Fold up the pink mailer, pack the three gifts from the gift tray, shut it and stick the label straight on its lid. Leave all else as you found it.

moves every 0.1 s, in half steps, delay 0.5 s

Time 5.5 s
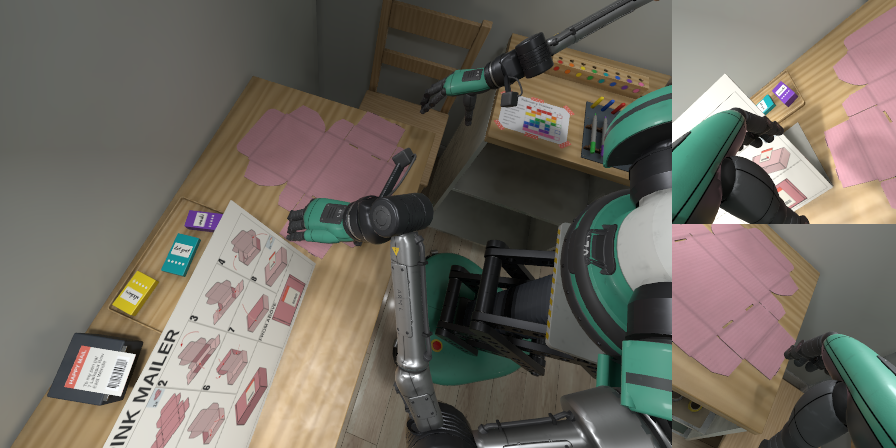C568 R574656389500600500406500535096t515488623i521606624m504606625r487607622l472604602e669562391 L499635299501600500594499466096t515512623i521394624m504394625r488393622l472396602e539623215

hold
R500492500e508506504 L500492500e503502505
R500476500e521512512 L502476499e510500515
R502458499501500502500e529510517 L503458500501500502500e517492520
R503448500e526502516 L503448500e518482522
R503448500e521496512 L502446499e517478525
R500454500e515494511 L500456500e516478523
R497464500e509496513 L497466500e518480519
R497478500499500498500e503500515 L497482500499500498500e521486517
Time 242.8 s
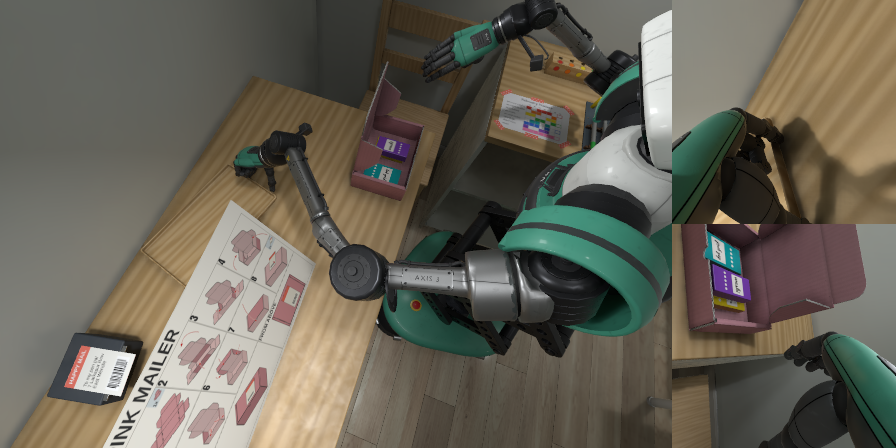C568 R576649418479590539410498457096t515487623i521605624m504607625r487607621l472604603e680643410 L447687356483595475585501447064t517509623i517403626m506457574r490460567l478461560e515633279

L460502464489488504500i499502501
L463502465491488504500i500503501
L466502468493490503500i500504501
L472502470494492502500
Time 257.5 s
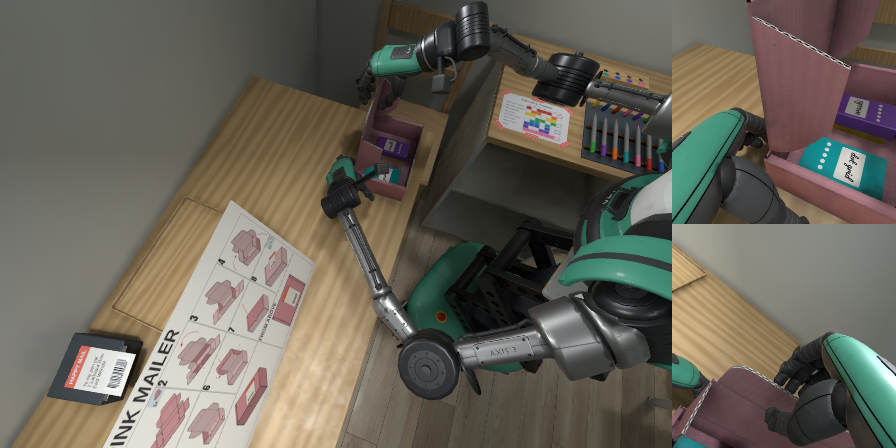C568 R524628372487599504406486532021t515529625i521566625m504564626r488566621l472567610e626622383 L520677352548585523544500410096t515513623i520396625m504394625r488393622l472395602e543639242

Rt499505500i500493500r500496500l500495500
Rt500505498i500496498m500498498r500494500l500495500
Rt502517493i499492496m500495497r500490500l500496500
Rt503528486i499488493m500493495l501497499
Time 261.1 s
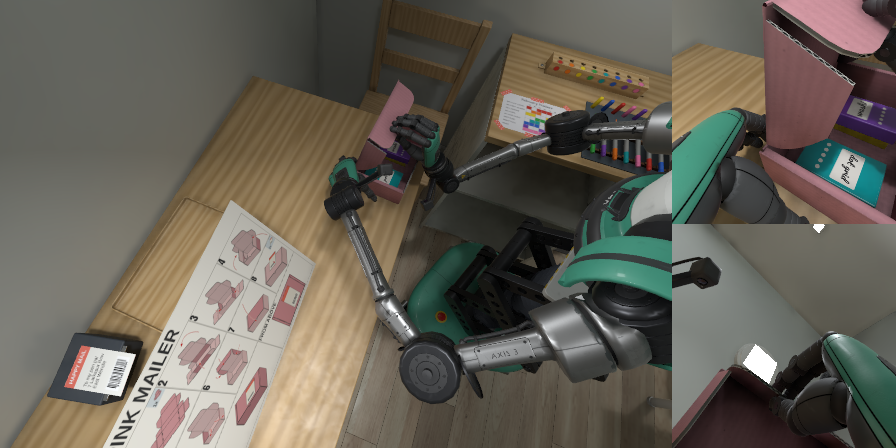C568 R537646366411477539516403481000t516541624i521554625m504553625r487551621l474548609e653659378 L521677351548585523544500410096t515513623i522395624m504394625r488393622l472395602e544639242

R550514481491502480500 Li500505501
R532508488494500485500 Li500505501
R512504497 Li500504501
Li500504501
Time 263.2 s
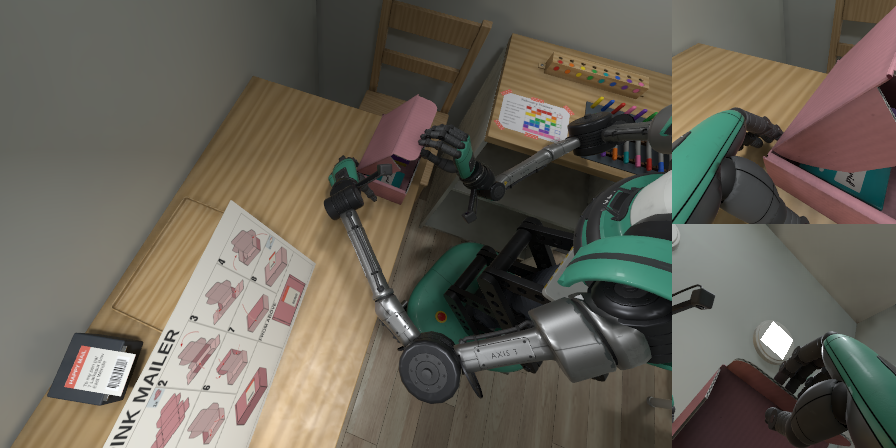C568 R554650358409504540493401492029t515526624i521571625m504569625r487567621l472567610e674664381 L521677351548585524544500410096t515513623i520404626m504394625r488393622l472395602e544639242

hold
R502498499m500499500 Li500501500
R515494494
R531490487 Li499501500
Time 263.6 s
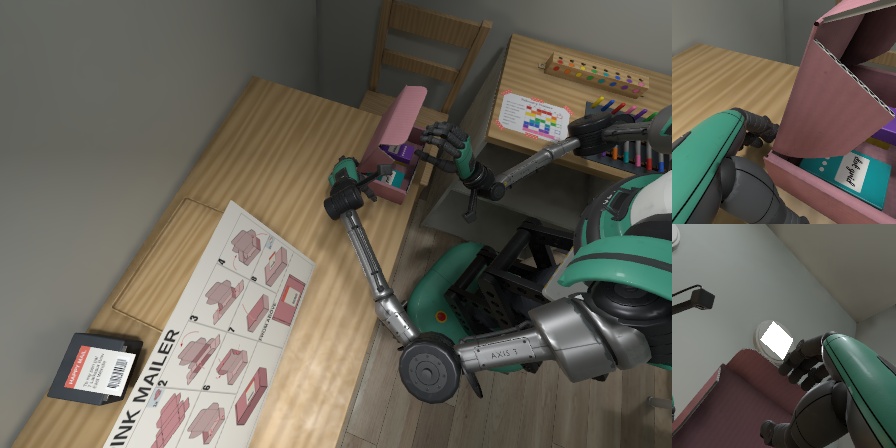C568 R554650358409504540493401492050t515516624i521580625m504580625r487579621l472580609e674664381 L521677351548585523544500410096t515513623i521404626m504394625r488393622l472396602e544639242

R540482483498500494500
R537472484493502488500
R511458495484502474500 Li500501501
R484448503476502458500 Li500502501
R468438507471502452500
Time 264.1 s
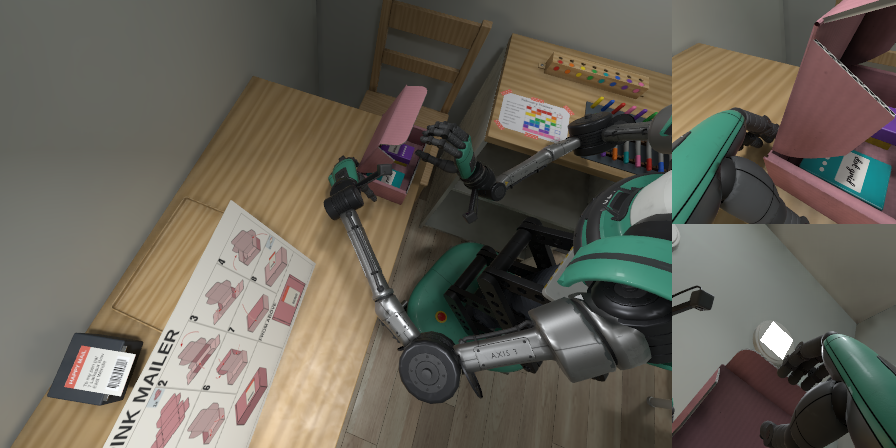C568 R555650357409504540493401492049t515515624i521578626m504579625r487579621l472581609e675664382 L521677351548585523544500410096t515513623i521404626m504394625r488393622l472395602e544639242

R462438508470502450500
R460440508472500449500 Li500501500
R460444508472500451500e385468501 Li501500500
R467454503478500459500e398464500 Li501499500
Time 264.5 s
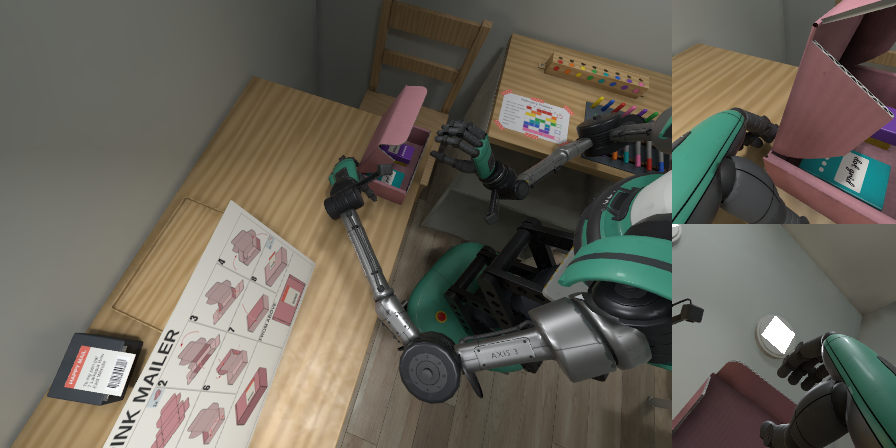C568 R561645355410516541482402499048t515515624i521578626m504578625r487579621l472581609e681664381 L521677351548585523544500410096t515513623i520404626m504394625r488393622l472396602e544639242

R482474499488500477500
Li500497499
Li500493498
Li500492498
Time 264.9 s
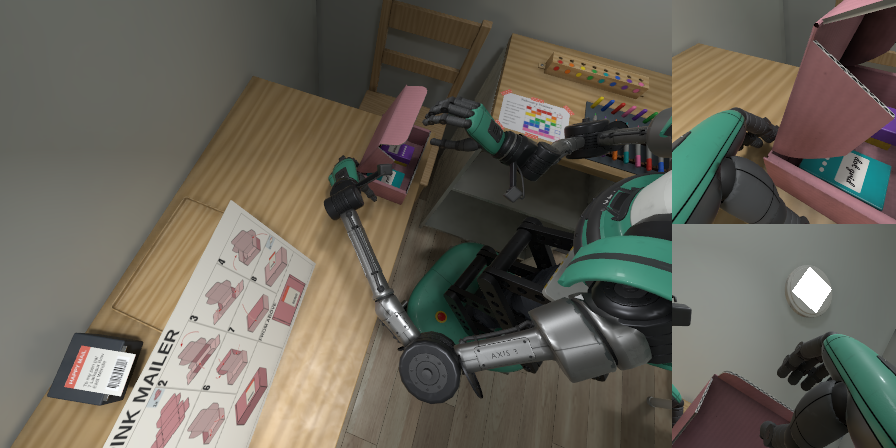C568 R554634357424554535450416520048t515515624i521578626m504578625r487579621l472581609e668665379 L521677351548585524544500410096t515513623i520405627m504394625r488393622l472395602e544639242

Li500493498
Li500497499
R500502500
hold
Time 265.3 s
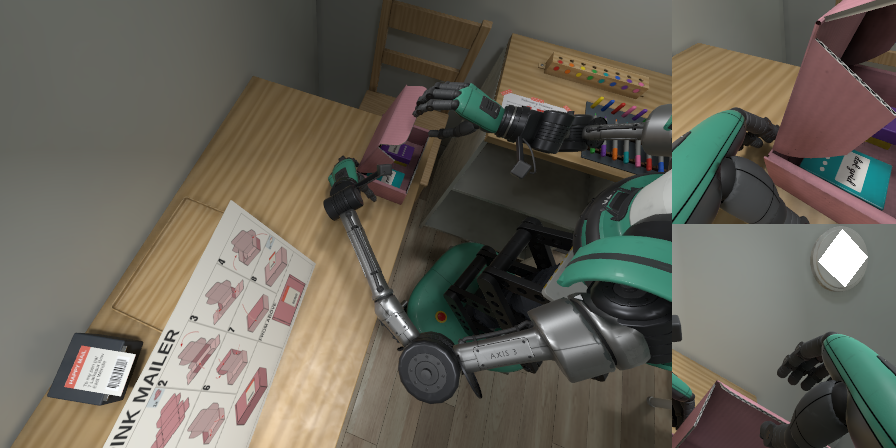C568 R550628357436571529435430528048t515515624i521578626m504578625r487579621l472581609e654660378 L521678351548585523544500410096t515513623i521403627m504394625r488393622l472395602e544639242

hold
R500500500
hold
R498500501499500498500
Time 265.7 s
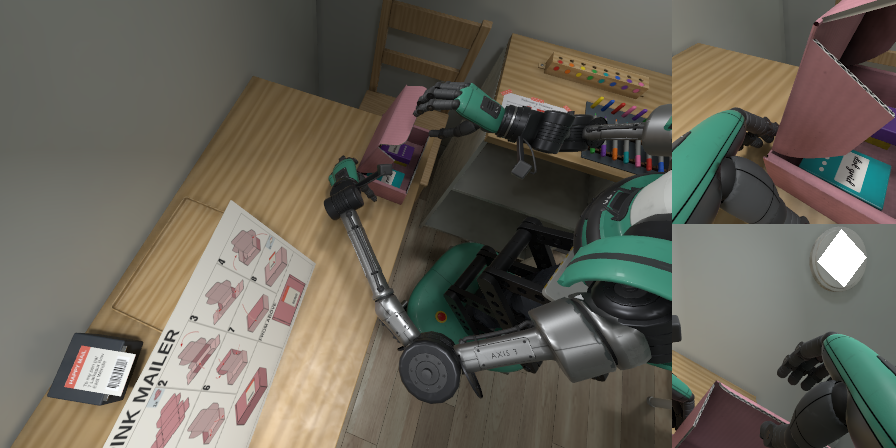C568 R550628358435571529435429528048t515515624i521578626m504578625r487579621l472581609e654660378 L521677351548585523544500410096t515513623i521396625m504394625r488393622l472395602e544639242

R477500508493498483500e467472514 L503500497500506500500
R450500515485498465500e430434530 L506500493500514500500
R429500522480498448500e408398533 L503498497500512500500
R421500525477498440500e404386519 L501500497
R439510520478498449500e425414497 L502500499500502500500i500497499
R463528509483498460500
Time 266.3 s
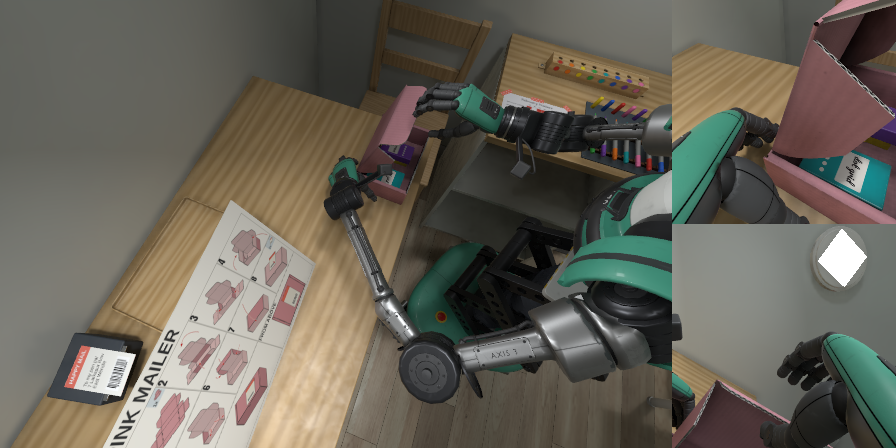C568 R550629358436571529435430529048t515515624i521578626m504578625r487579621l472581609e654660378 L521677351548585523544500410096t515513623i521397625m504394625r488393622l472395602e544639242

R489544500488498472500 Li500497499
R513550494492500482500
R525554492494500487500t502502500
R528556490494500487500e521518508 Li500501500
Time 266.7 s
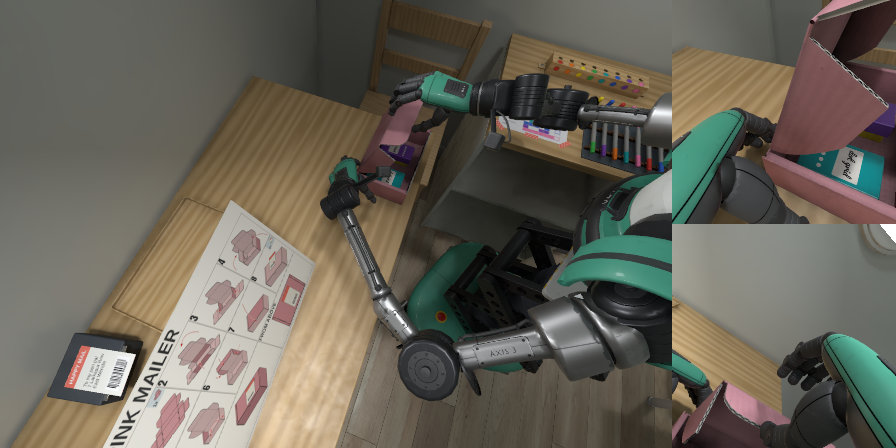C568 R538630362463591517416459536048t515515624i521578626m504578625r487579621l472581609e637641384 L522677350549585520538500407096t515513623i521397625m504394625r488393622l472395602e543639242

R528556488494500487500t502502500e520506517
R528556488494500487500t502502500e519508514
R520554491496500491500t502503500
R513550494498500494500t502503500r500499500
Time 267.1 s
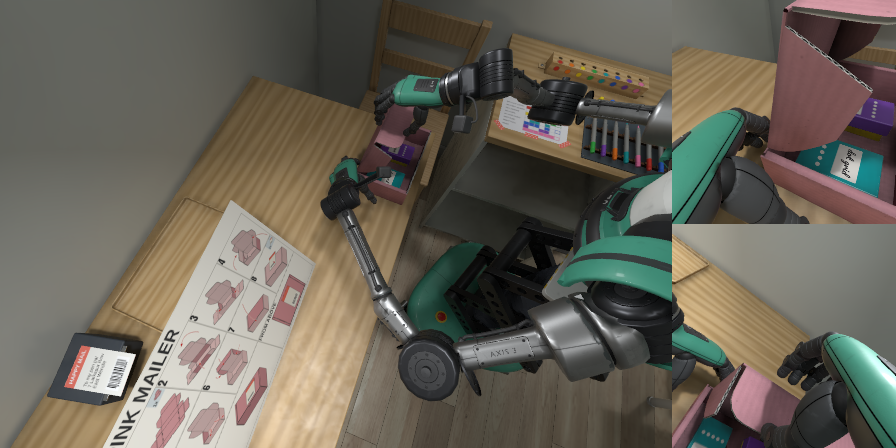C568 R535638363485599507409484538050t514514624i521578626m504578625r487579621l472581609e632637381 L522677350549585520537500407096t515513623i521393624m504394625r488393622l472395602e543640243

R502546499501500502500t500509499i500497499m500499500r500495500l500495500
R493542503503500507500t500511499i500496499m500498500
R493540503506502515500i500497500
R499542503508502518500t500511499r500500501
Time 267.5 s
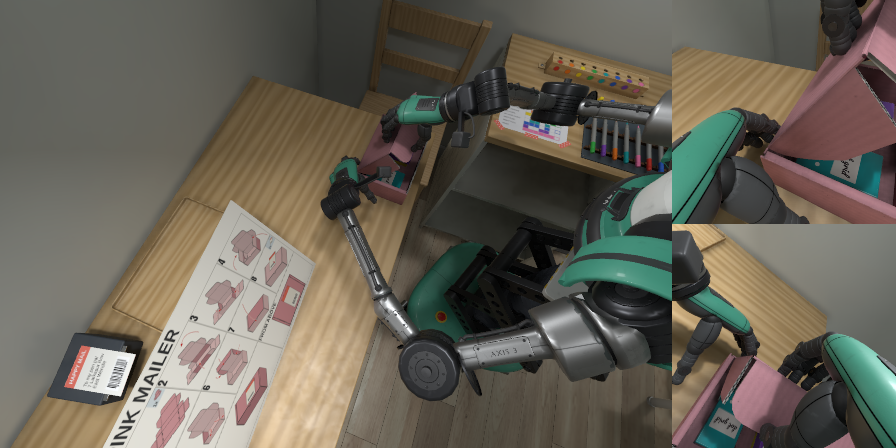C568 R542650360494600502408494539051t514513624i521579626m504579625r487579621l472581609e636640384 L522677350549585520537500407096t515513623i521394624m504394625r488393622l472395602e543639243

R506542499510500524500
R513542499510500524500 Li501502501
R517538495504500509500i501500500r500499500 Li502503501
R519534494495500489500 Li502504502
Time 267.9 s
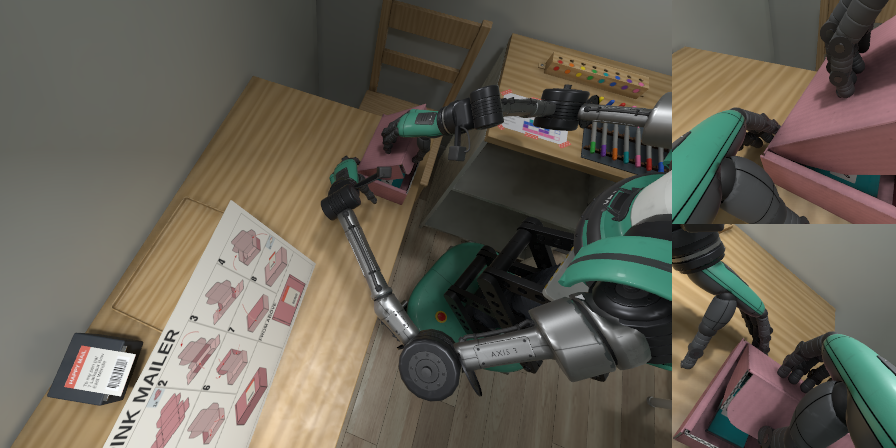C568 R543658359493600503408493539052t515511624i521577625m504579625r487575621l472577609e639644384 L522677350549585520537500407096t515513623i521394624m504394625r488393622l472395602e543639243

R521524493489500474500i500499500m500497500r500498499 Li502504501
R523518492486500467500i500496500 Li502504501
R525518492486500462500t501510499e476486495 Li501504501
R523520492487500464500t501510499i500495499m500494499e476488495
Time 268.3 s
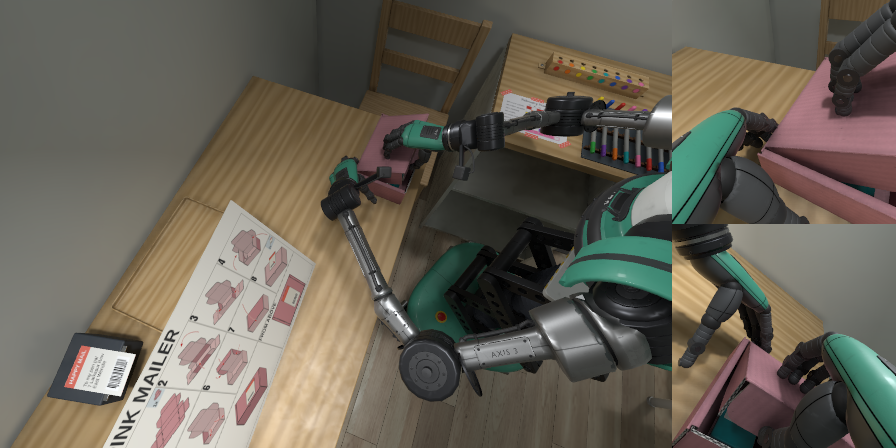C568 R544665359476597510411474537053t515510624i521577625m504579625r487575622l472576609e648651385 L522677350549585520538500407096t515513623i520392623m504394625r488393622l472395602e543639243

R515514494490500476500i500497500m500496500r500504500l500505500 Li500497499
Rt500494501i500502500m500501500r500505500 Li499494498
R504510498t499492501
hold
